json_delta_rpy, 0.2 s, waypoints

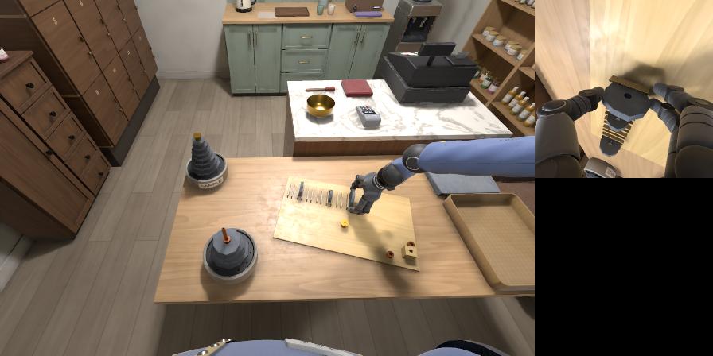R 747 -379 862, 30 19 -93, -95 8 -29, 76, tips 0 -43 177, 15 58 178, -15 54 179. Base. Head 0 50. Camera 134 -9 1727, 64 0 -77, 0 -100 -1

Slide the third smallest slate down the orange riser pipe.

{"arm": {"position": {"x": -10.0, "y": 20.0, "z": 40.0}, "rotation": {"roll": 4.3, "pitch": 1.3, "yaw": -6.0}, "grip": 0.40, "thumb": {"thumb_x": 0.0, "thumb_y": 14.5, "thumb_z": -2.7}, "index": {"index_x": 0.0, "index_y": 0.3, "index_z": 0.0}, "middle": {"middle_x": 0.0, "middle_y": -13.6, "middle_z": -0.7}}, "base": {"forward": 0.3, "left": -0.4, "turn_left": 0.0}, "head": {"pan": 0.2, "tilt": 0.0}}
